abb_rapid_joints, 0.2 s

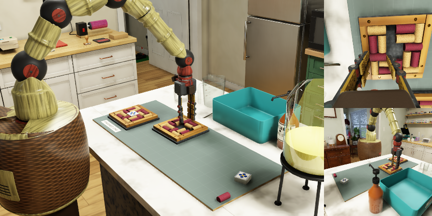R joints 35 34 32 75 0 38 77, 560 -367 61, 0 0 -100, -93 37 0, 44. Torso joints 385. Base. Camera -879 -1191 832, 76 51 -40, 54 -84 -5
MoveAbsJ [34.8,34.5,32.4,74.7,0.1,37.9,76.7], vmax, fine, tool0;
g_MoveTo 44.2;
Set_torso [384.8];
Set_base [0.0,0.0,0.0];

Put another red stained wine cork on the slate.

MoveAbsJ [34.8,34.9,32.6,74.5,0.1,37.6,76.7], vmax, fine, tool0;
g_MoveTo 56.3;
Set_base [0.0,-0.1,0.0];
